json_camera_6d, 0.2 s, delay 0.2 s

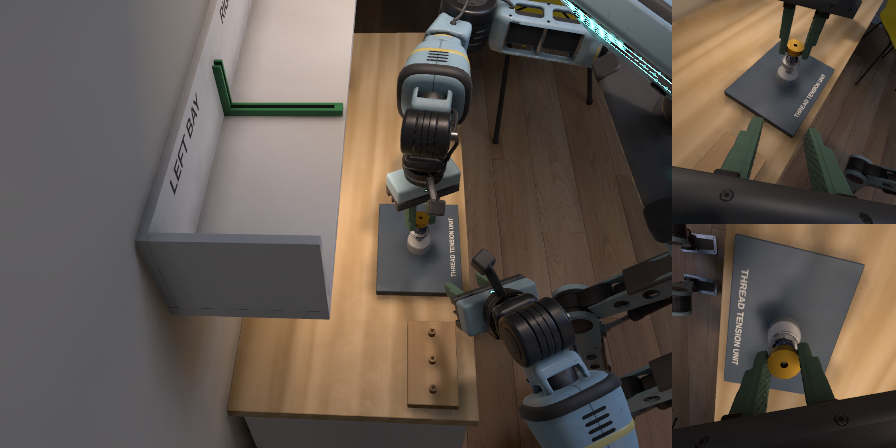R 147 -8 1175, 6 61 79, -93 32 -18, 27. L 202 95 1043, -23 -19 95, 94 -29 17, 42. Base. Camera 1020, -6 -62 -78
{"right": {"position": [0.147, -0.008, 1.175], "rotation": [0.361, 0.724, -0.588, -0.931, 0.318, -0.180], "gripper": 0.027}, "left": {"position": [0.202, 0.095, 1.043], "rotation": [-0.248, -0.937, -0.248, 0.941, -0.293, 0.169], "gripper": 0.042}, "base": [0.000, 0.000, 0.000]}

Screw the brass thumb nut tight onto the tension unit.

{"right": {"position": [0.148, -0.009, 1.176], "rotation": [-0.509, 0.702, -0.497, -0.858, -0.373, 0.353], "gripper": 0.000}, "left": {"position": [0.202, 0.095, 1.043], "rotation": [-0.248, -0.937, -0.247, 0.941, -0.293, 0.169], "gripper": 0.042}, "base": [0.000, 0.000, 0.000]}
